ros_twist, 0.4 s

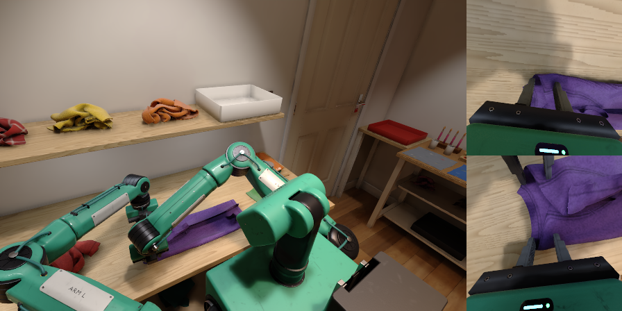R 440 212 19, 36 -11 -93, -15 -99 6, 36. L 564 189 19, -14 -4 -99, -14 -99 6, 36. Base. Camera -130 313 757, 69 -51 -51, -56 -83 7

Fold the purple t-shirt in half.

right_twist: {linear: {x: -0.002, y: 0.001, z: -0.005}, angular: {x: -0.02, y: 0.01, z: 0.00}}
right_gripper: {position: 0.036}
left_twist: {linear: {x: -0.001, y: -0.002, z: -0.008}, angular: {x: 0.00, y: 0.00, z: 0.00}}
left_gripper: {position: 0.036}
cmd_vel: {linear: {x: 0.000, y: 0.000}, angular: {z: 0.000}}
